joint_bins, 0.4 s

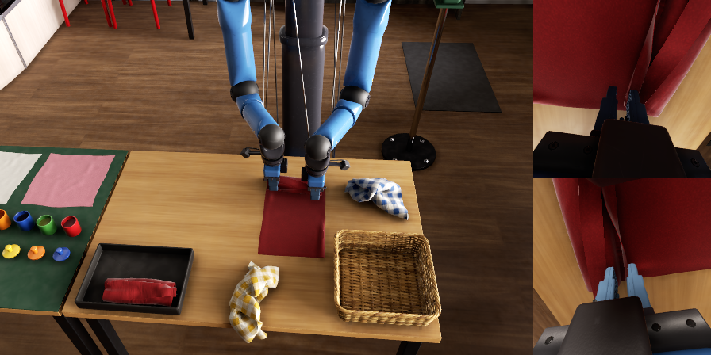R joints -23 4 102 2 -110 -67, 410 -68 39, -8 0 -100, 100 0 -8, 17. L joints -22 7 96 2 -108 -68, 429 69 26, -10 0 -100, -100 0 10, 17. Torso joints 685. Base. Camera 1458 51 1156, -69 -9 -72, -10 99 -3

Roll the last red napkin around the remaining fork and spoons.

133 141 102 127 140 122 45 133 142 106 127 135 123 45 128 128 128 128
